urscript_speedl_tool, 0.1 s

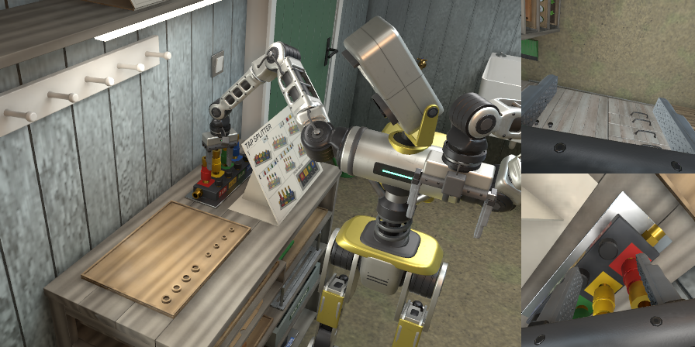R -90 906 1580, 0 100 1, -88 0 -47, 62. L 367 546 788, 0 100 0, 90 0 -44, 110. Base. Camera 1857, 3 51 86, 100 -6 0

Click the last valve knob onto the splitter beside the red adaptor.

speedl(in_tool([0.000, 0.003, -0.208, 0.00, 0.00, 0.00]), a=5) # right
rq_move(92) # right
speedl(in_tool([0.000, 0.000, 0.000, 0.00, 0.00, 0.00]), a=5) # left
rq_move(0) # left
set_base([0.000, 0.000, 0.00])
